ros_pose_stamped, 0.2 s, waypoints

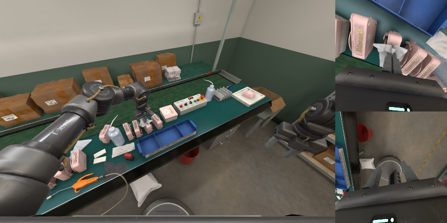R 335 -447 308, 0 0 -100, -60 -80 0, 56. L 652 165 103, 0 0 -100, -64 77 0, 2. Base. Head 0 46. Camera 130 -1 740, 70 0 -72, 0 -100 0
right_pose: {position: {x: 0.3355, y: -0.4472, z: 0.3076}, orientation: {x: -0.949, y: 0.316, z: 0.001, w: 0.002}}
right_gripper: {position: 0.0557}
left_pose: {position: {x: 0.6517, y: 0.1647, z: 0.1033}, orientation: {x: -0.341, y: 0.940, z: -0.001, w: 0.001}}
left_gripper: {position: 0.0018}
base: {forward: 0.0000, left: 0.0000, turn_left: 0.000}
head: {pan: -0.001, tilt: 0.800}

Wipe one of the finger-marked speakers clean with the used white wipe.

right_pose: {position: {x: 0.3358, y: -0.4471, z: 0.3076}, orientation: {x: -0.948, y: 0.318, z: 0.003, w: 0.006}}
left_pose: {position: {x: 0.6464, y: 0.1601, z: 0.1021}, orientation: {x: -0.342, y: 0.940, z: -0.001, w: 0.001}}
left_gripper: {position: 0.0000}
head: {pan: -0.004, tilt: 0.799}
